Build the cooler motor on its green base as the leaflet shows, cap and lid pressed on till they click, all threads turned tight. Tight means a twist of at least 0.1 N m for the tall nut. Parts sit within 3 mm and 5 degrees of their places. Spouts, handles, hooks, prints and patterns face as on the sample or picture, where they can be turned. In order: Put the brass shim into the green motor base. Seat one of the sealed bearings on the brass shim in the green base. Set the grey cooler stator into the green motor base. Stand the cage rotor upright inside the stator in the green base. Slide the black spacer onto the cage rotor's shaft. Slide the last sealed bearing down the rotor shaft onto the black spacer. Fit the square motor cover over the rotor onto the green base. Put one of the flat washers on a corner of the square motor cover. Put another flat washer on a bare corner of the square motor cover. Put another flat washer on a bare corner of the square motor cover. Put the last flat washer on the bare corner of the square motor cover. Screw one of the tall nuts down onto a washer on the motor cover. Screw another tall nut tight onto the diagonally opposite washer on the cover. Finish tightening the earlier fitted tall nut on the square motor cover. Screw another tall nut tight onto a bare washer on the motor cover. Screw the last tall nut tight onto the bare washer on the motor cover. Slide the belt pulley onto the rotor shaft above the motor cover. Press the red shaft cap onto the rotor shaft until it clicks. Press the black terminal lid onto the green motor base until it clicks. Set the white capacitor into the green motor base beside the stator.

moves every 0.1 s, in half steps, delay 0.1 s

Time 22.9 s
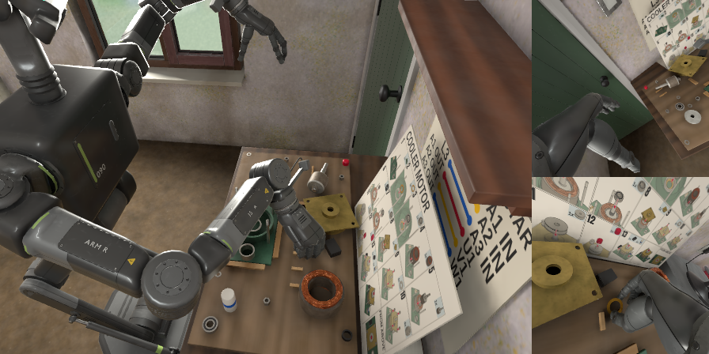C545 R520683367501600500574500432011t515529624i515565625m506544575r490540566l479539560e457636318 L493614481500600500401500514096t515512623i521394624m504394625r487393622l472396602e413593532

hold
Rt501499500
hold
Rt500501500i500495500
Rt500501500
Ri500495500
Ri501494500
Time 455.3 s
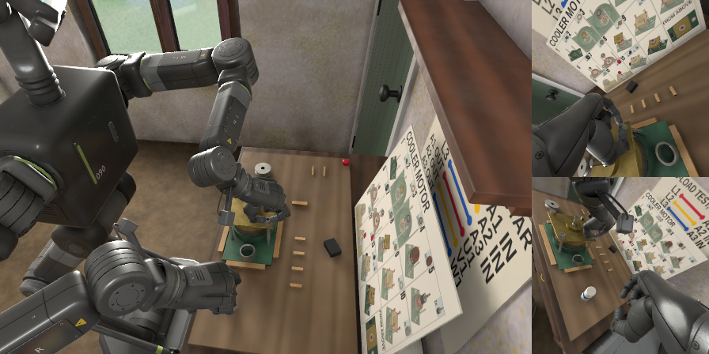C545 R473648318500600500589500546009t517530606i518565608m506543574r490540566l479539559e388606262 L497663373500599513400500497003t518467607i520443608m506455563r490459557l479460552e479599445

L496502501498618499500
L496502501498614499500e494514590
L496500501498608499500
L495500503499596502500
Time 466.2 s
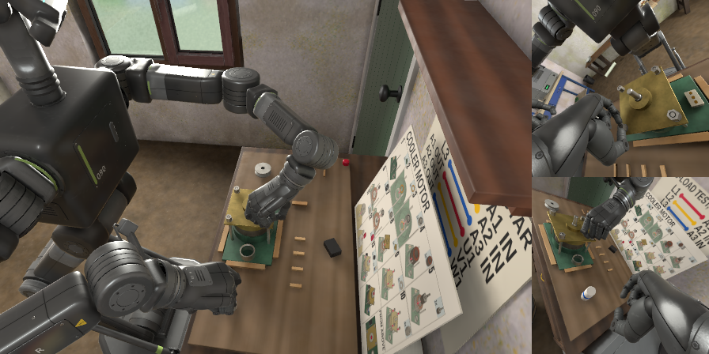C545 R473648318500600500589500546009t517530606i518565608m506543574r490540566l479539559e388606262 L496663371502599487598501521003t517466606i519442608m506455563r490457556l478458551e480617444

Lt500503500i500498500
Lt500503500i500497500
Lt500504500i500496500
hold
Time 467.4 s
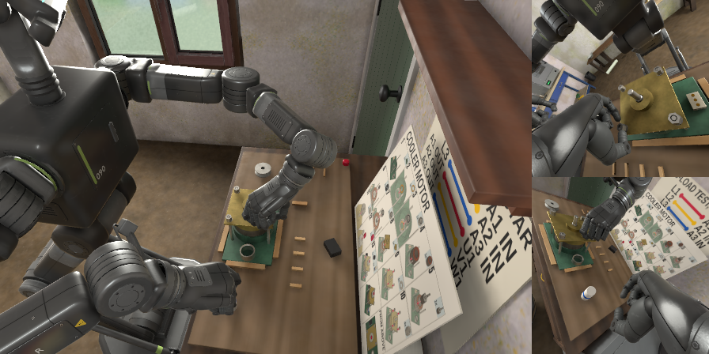C545 R473648318500600500589500545009t517530606i518565608m506543574r490540566l479539559e388606262 L496663371503599489596500530009t518470606i518436608m506456573r490459564l478460557e480618446

L499496504500392500500l500500501
L499498502498390499500r500501501e492478591
L500496500498394499500e491448574
L498496499498406499500l501501501
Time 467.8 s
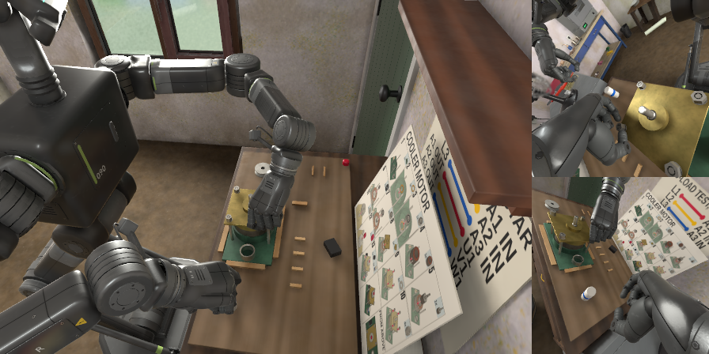C545 R473648318500600500589500546009t517530606i518565608m506543574r490540566l479539559e388605262 L497664372509599493563499578009t518470606i518436608m506457574r490459565l478460559e480616465

L498498501498416499500
L499496502498422499500
L499496504498424499500
L499498504500424500500e500486494
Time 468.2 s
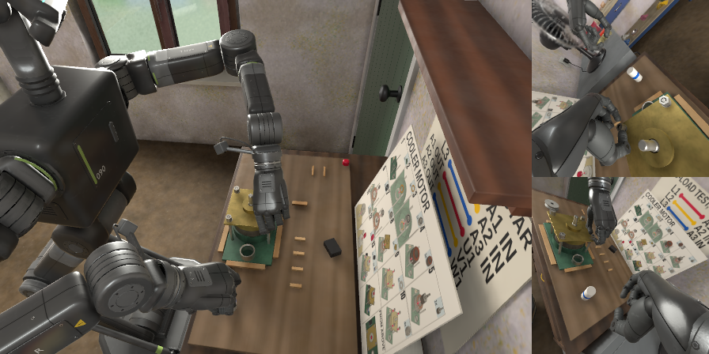C545 R473648318500600500589500545009t517530606i518565608m506543574r490540566l479539559e388606262 L497663372512599501499499600009t518470606i518436608m506457574r490460566l479461560e478604472

L499498502500424500500e505516483
L499498502500416500500
L501498502498404499500
L499498502498392499500
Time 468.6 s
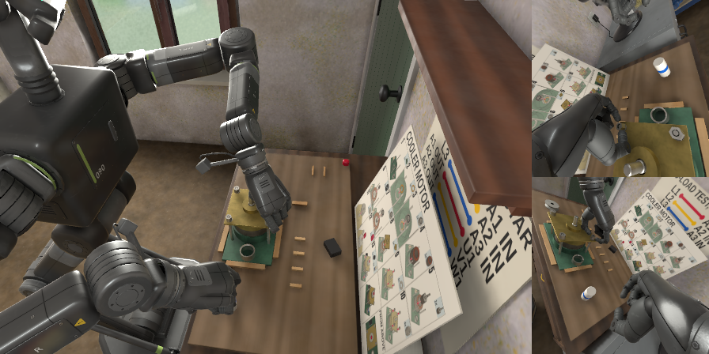C545 R473648318500600500589500546009t517530606i518565608m506543574r490540566l479539559e388605262 L497663373510599507448499586009t518470606i518436608m506457574r490460566l479461560e479603469

L499498502500386500500
L499496502502380499500e504498395
L499498504502380499500
L499498504502380499500e490502391
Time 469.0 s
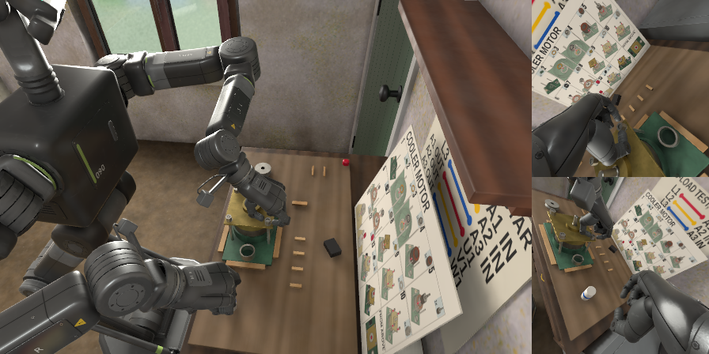C545 R473648318500600500589500545009t517530606i518565608m506543574r490540566l479539559e388605262 L497664373502599511404499526009t518470606i518436608m506457574r490460566l479461560e480604453

L496498505500380500500e485502402
L496496505502380501500
L495498503502380501500e477510414
L495500503502390501500e474490424
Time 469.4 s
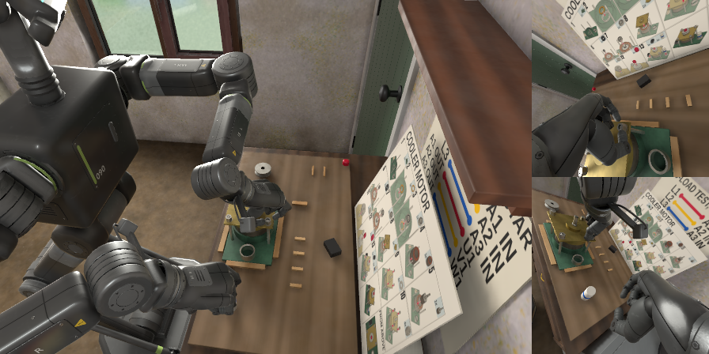C545 R473648318500600500589500545009t517530606i518565608m506543574r490540566l479539559e388605262 L497663373495599510410500456009t518470606i518436608m506457574r490460566l479461560e478605434

L497496503500406500500e476472441
L498494501500432500500e479476456
L499496502500466500500
hold
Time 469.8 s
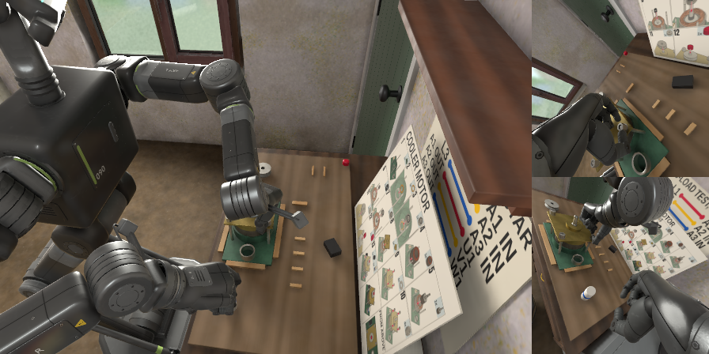C545 R473648318500600500589500545009t517530606i518565608m506543574r490540566l479539559e388605262 L496663373488599504465500406009t518470606i518436608m506457574r490460566l479461560e474602422

hold
L497500503
hold
hold
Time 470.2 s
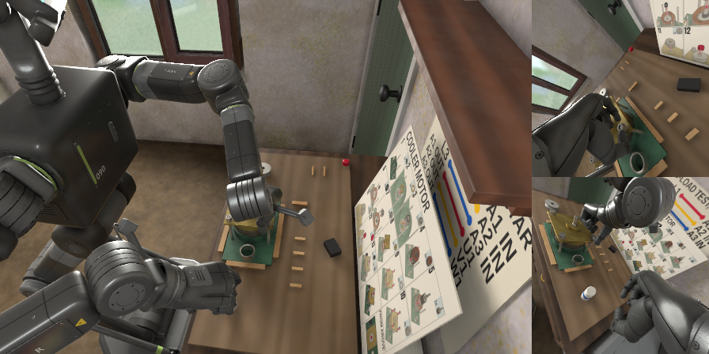C545 R473648318500600500589500546009t517530606i518565608m506543574r490540566l479539559e388605262 L496663373488599504469500405009t518470606i518436608m506457574r490460566l479461560e473602421

Lt500498500i500503500
Lt500495500i500506500
hold
Lt499498500i500506500
Lt500502500i501506500
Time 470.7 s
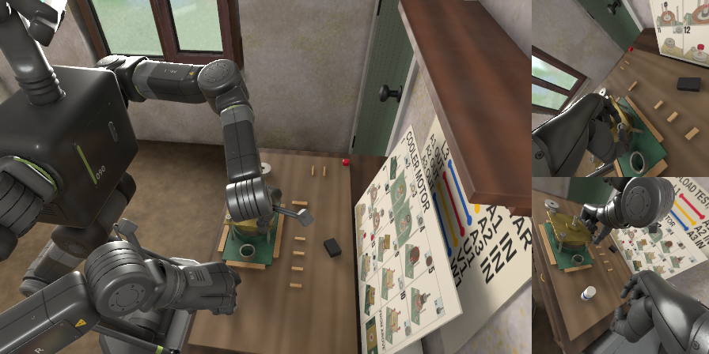C545 R473648318500600500589500545009t517530606i518565608m506543574r490540566l479539559e388605262 L496663373488599504469500405004t518467607i518441608m506457574r490460566l479461560e473602421

Lt500501499i500502499
Lt501497498i501504497m500500498r500499499l500500499
Lt501492496i501505495m500500497r500500497l500500497
Li501506496m500500497
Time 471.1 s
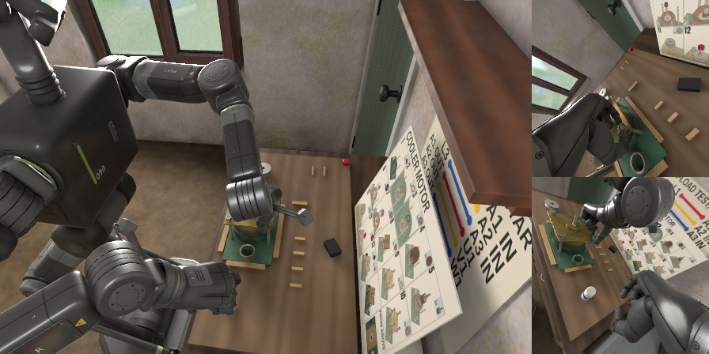C545 R473648318500600500589500545009t517530606i518565608m506543574r490540566l479539559e388605262 L496663373488599504469500405004t518469607i518443609m506457574r490460566l479461560e473602421

Lt500492497i501508496m500500497r500500497l501500497
L499498502500502500500m500500497r500500497l501499497
L499498502500524500500m500500497r500500497e503502509
L499498502498554499500m500500497r500500497l500500498
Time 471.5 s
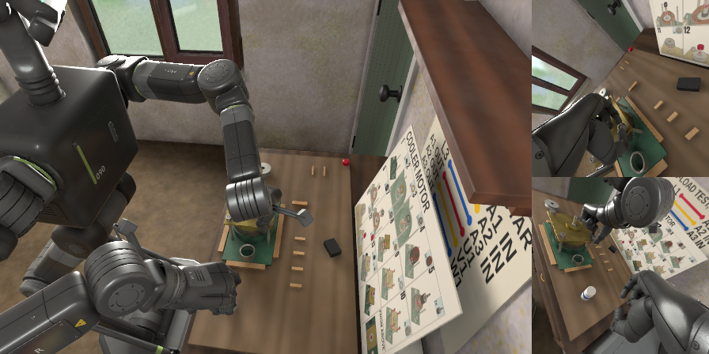C545 R473648318500600500589500545009t517530606i518565608m506543574r490540566l479539559e388605262 L496663373488599504469500405002t518467606i518442608m507457570r490460562l479461556e473602421

L501500502498586499500i502509495m500500497r500500497l500500498e517498547
L501500502500606500500e521502563
L500498500500616500500m500500497r499499498l500499498
L500498500500618500500
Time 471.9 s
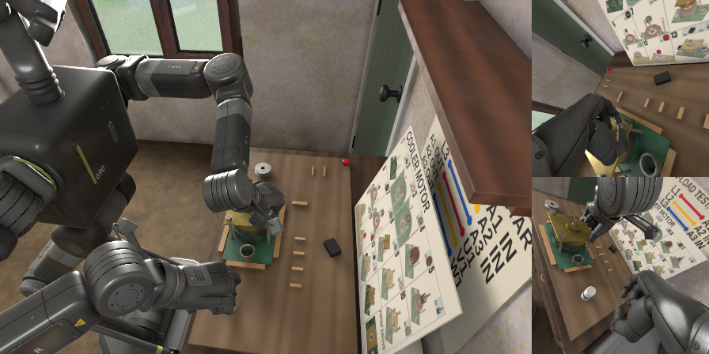C545 R473648318500600500589500546009t517530606i518565608m506543574r490540566l479539559e388605262 L496663373491599508433500426002t518467606i518443608m507457567r491460559l479460553e476602430

L500500500500618500500
L498500499500618500500m500499498r500499499l500499499
L498500499500618500500
L498500499499618502500
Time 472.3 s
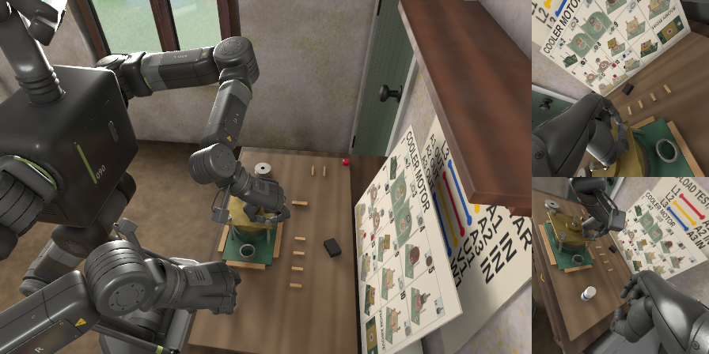C545 R473648318500600500589500546009t517530606i518565608m506543574r490540566l479539559e388605262 L497663373501599512400500507002t518466606i519442609m507456564r490459557l479459552e479599447

L496500501499616502500m500499500r500499499
L496500501500610500500e493510581
L496500501500600500500
L496500501499588502500
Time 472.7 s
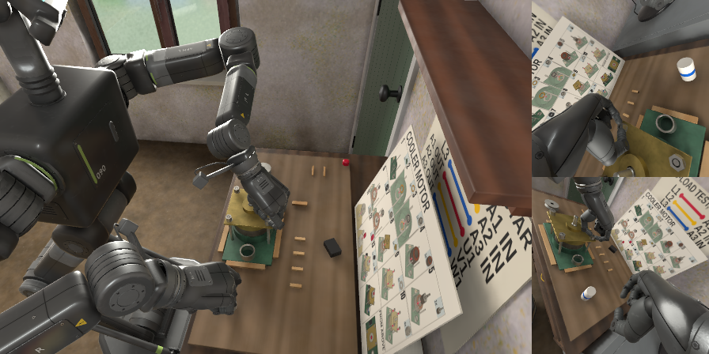C545 R473648318500600500589500545009t517530606i518565608m506543574r490540566l479539559e388606262 L497663373508599509429500570003t518466606i519442609m507455563r490458556l478459551e479601466

L496500501498582501500
L495500503498580501500
L495498503499578502500
L495500503499578502500
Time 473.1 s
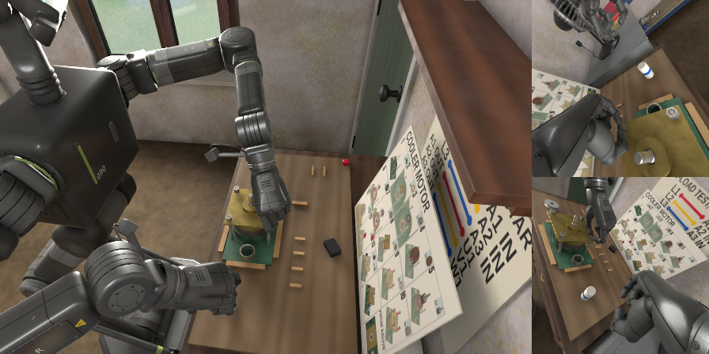C545 R473648318500600500589500545009t517530606i518565608m506543574r490540566l479539559e388606262 L497663372513599501489500599003t517466606i519442609m507455563r490458556l478459551e478605472

L495500503500586500500
L495500503500596500500
L495500503502606501500
L495500503502612501500
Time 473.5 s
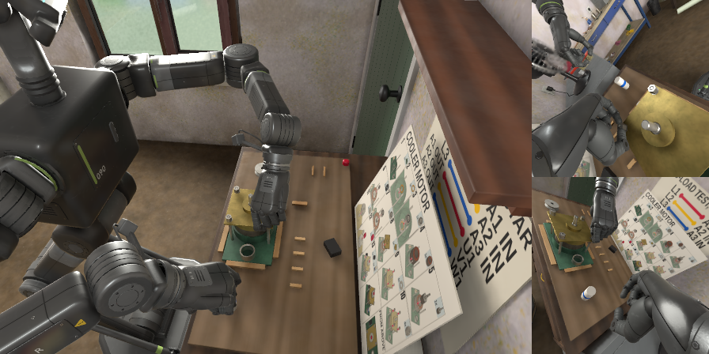C545 R473648318500600500589500545009t517530606i518565608m506543574r490540566l479539559e388606262 L497663372512599495538500593003t517466606i519442609m507455563r490458556l478459551e480615467

L494500505500610500500e504506395
L494500505499598502500
L494498505500570500500
L495498503500536500500
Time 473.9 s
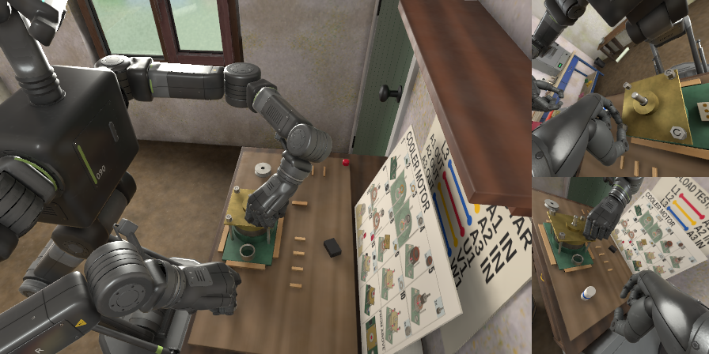C545 R473648318500600500589500545009t517530606i518565608m506543574r490540566l479539559e388605262 L496663372505599489590500543003t517466607i519443609m507455563r490458556l478459551e480617449

L497498503t502493497r500499500
hold
hold
Lt502494497i501507496
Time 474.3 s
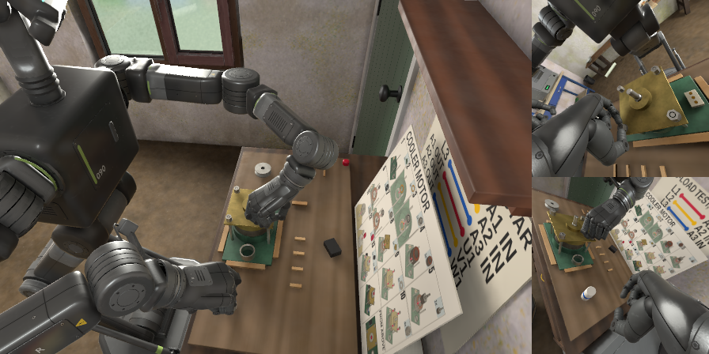C545 R473648318500600500589500546009t517530606i518565608m506543574r490540566l479539559e388605262 L496663372502599487598501521003t517467607i519443608m507455563r490457556l478459551e480617444

Lt501498499i500503499
Lt500501500i500499500
hold
Lt500502500i500498500
Lt500503500i500497500
Lt500505500i499494500m500500501r500501501l500500501
Lt500504499m500501505r500502503
Lt500501499i499496499m500500506r500502507l500502505
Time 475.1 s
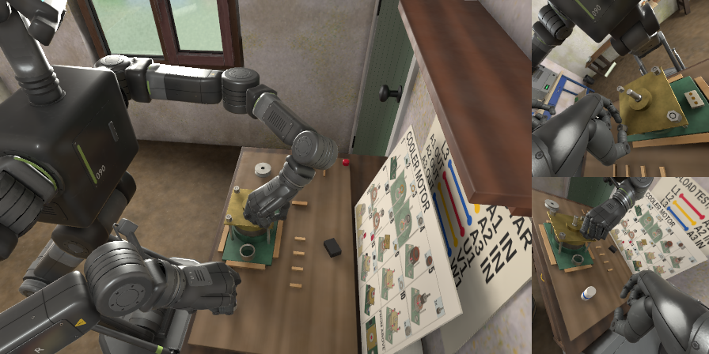C545 R473648318500600500589500545009t517530606i518565608m506543574r490540566l479539559e388605262 L496663372502599488598501521009t517471607i518439609m507455563r490458556l478459551e480617444

Lt501498499i500499499m500500506l500501503
Lm500500506r500500503l501503504
Lt500498500m500501505r500500502l501502503
L497498503500496500500r500500502
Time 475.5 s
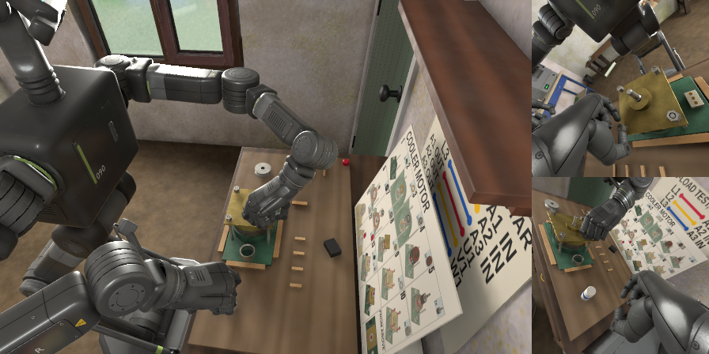C545 R473648318500600500589500545009t517530606i518565608m506543574r490540566l479539559e388605262 L496663372502599488598500521011t517472606i518436608m507455569r490460563l478460555e480617444

L499498502500474500500
L499498502501446498500r500500502l500499501e504500557
L499498502501416498500
L499498504500396500500l500499501e500490600
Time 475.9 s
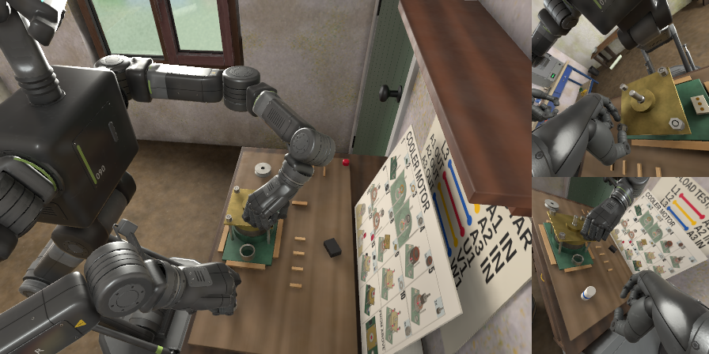C545 R473648318500600500589500545009t517530606i518565608m506543574r490540566l479539559e388605262 L496664371505599489592500538009t517470606i518436608m507456574r490460565l479462558e480618449

L499498504498390501500l500500501
L499496502498390499500l500500501e490458583
L498494499498400499500
L498496499498414499500e491436537
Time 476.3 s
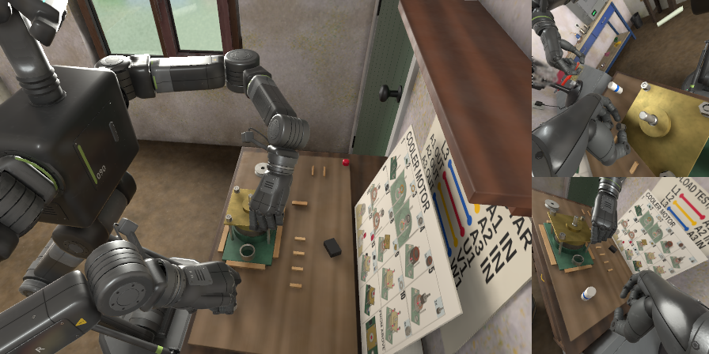C545 R473648318500600500589500546009t517530606i518565608m506543574r490540566l479539559e388606262 L497664372511599496544499590009t517470606i518436608m507456574r490460566l479461559e480614467

L499500502498422499500
L499498502498424499500
L499494504498424499500e497474495
R499498504500498500500 L497498503500426500500e504514487
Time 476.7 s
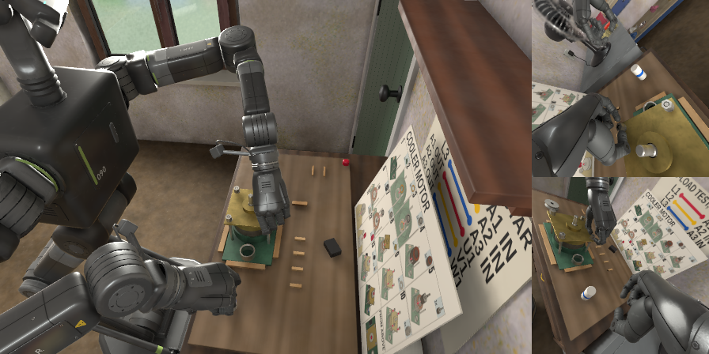C545 R473648318500600500589500545009t517530606i518565608m506543574r490540566l479539559e388606262 L497664372512599502489499599009t517470606i518436608m507456574r490460566l479461559e478602471

R499498504 L499498502500420500500
L501498502500408500500
L501496502498396499500
L499496502498386499500
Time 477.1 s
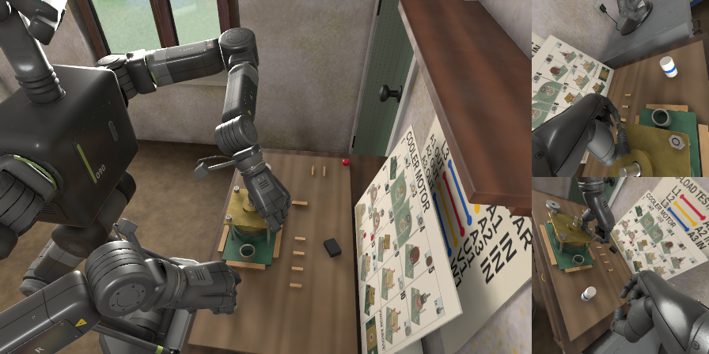C545 R473648318500600500589500546009t517530606i518565608m506543574r490540566l479539559e388605262 L497664373510599507446499584009t517470606i518436608m507456574r490460566l479461559e479603467

L499498502501384498500
L499498504502380499500e499504389
L497500503502380501500
L497498503500380500500e486502398
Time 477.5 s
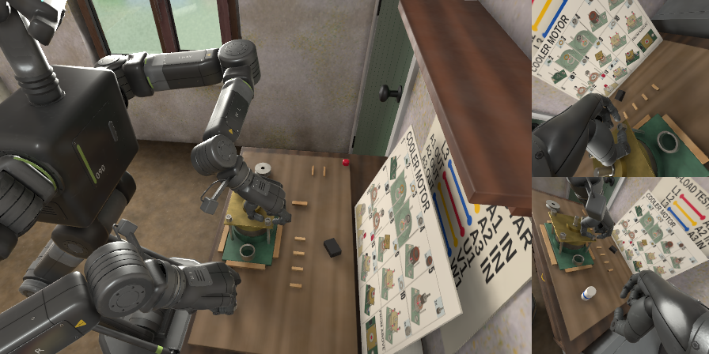C545 R473648318500600500589500546009t517530606i518565608m506543574r490540566l479539559e388605262 L497664373501599512401500512009t517470606i518436608m507456574r490460566l479461559e480604449

L496498505500382500500
L496496505502380501500e479510415
L495500503501386502500e476496420
L498498501502400501500e473474429
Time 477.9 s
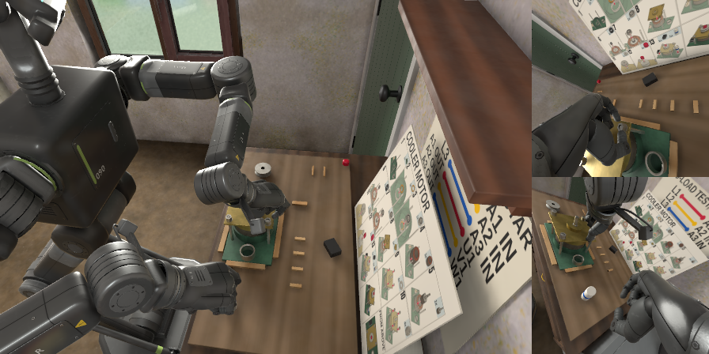C545 R473648318500600500589500546009t517530606i518565608m506543574r490540566l479539559e388605262 L496663373492599509423500436009t517470606i518436608m507456574r490460566l479461559e477606431

L498496501501422498500e477472451
L498496501501454498500
hold
L499498504
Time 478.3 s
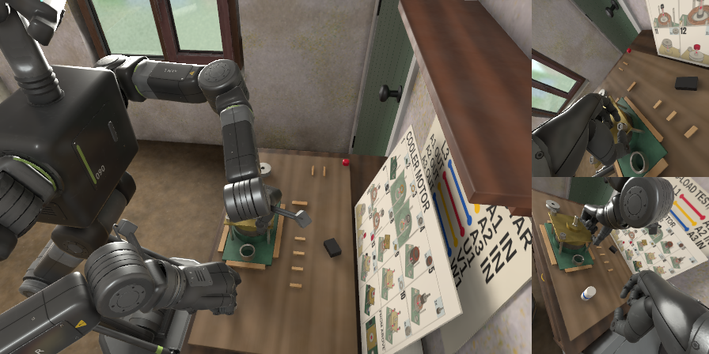C545 R473648318500600500589500546009t517530606i518565608m506543574r490540566l479539559e389605262 L496663373489599504469500405009t517470606i518436608m507456574r490460566l479461559e473602421

hold
hold
Lt500495500i500505500
hold
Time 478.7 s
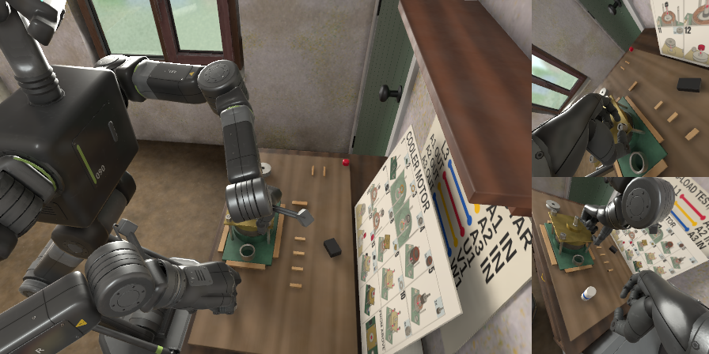C545 R473648318500600500589500546009t517530606i518565608m506543574r490540566l479539559e389605262 L496663373489599504470501405009t517470606i518436608m507456574r490460566l479461559e473602421

Li500505500
Lt501503500i501505500
Lt500503500i500505500
Lt500501499i500501499
